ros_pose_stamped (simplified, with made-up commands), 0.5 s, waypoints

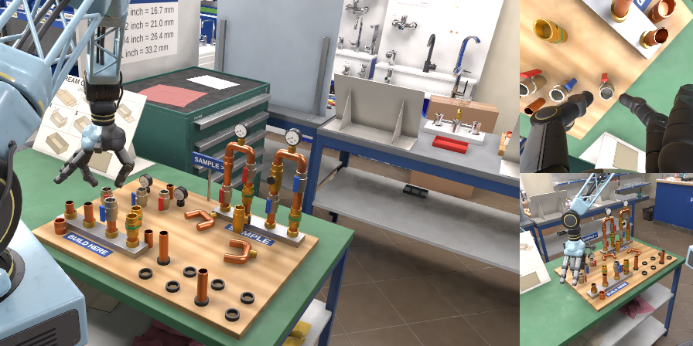R 530 559 102, -1 0 -100, -78 62 1, 45, tips 0 -35 176, 30 122 160, 0 33 178, -30 124 157. Base. Camera -1 -558 718, 65 63 -42, 72 -69 9
pose: {position: {x: 0.5303, y: 0.5595, z: 0.1016}, orientation: {x: 0.434, y: -0.901, z: -0.002, w: 0.002}}
gripper: {position: 0.0446}
thumb: {thumb_x: 0.0000, thumb_y: -0.0351, thumb_z: 0.1757}
index: {index_x: 0.0303, index_y: 0.1219, index_z: 0.1595}
middle: {middle_x: 0.0000, middle_y: 0.0327, middle_z: 0.1780}
ring: {ring_x: -0.0303, ring_y: 0.1239, ring_z: 0.1574}
base: {forward: 0.0000, left: 0.0000, turn_left: 0.000}

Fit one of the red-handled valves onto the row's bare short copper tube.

pose: {position: {x: 0.5303, y: 0.5595, z: 0.0736}, orientation: {x: 0.434, y: -0.901, z: -0.002, w: 0.003}}
gripper: {position: 0.0243}
thumb: {thumb_x: 0.0000, thumb_y: -0.0233, thumb_z: 0.1733}
index: {index_x: 0.0303, index_y: 0.1216, index_z: 0.1596}
middle: {middle_x: 0.0000, middle_y: 0.0163, middle_z: 0.1740}
ring: {ring_x: -0.0303, ring_y: 0.1193, ring_z: 0.1611}
base: {forward: 0.0002, left: 0.0000, turn_left: 0.000}
